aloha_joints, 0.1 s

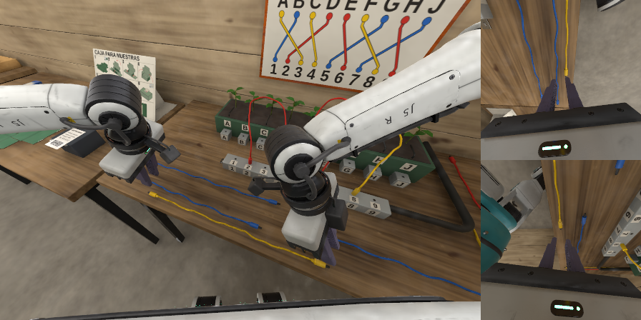R joints 118 22 -117 130 -59 87 39, 222 -191 94, -27 -45 -85, 82 -57 4, 23. L joints 104 46 -101 122 -97 96 -32, 423 235 100, 19 26 -95, -95 30 -11, 23. Torso joints 316. Base. Camera 149 -3 463, 67 -3 -74, -4 -100 0
[1.813, 0.799, -1.762, 2.123, -1.695, 1.679, -0.563, 0.18, 2.066, 0.388, -2.044, 2.276, -1.027, 1.526, 0.685, 0.18, 0.316, 0.000, 0.000, 0.000]

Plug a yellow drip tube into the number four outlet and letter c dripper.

[1.772, 0.738, -1.845, 2.128, -1.798, 1.724, -0.570, 0.18, 1.968, 0.280, -2.086, 2.227, -1.079, 1.538, 0.629, 0.18, 0.316, 0.000, 0.000, 0.000]
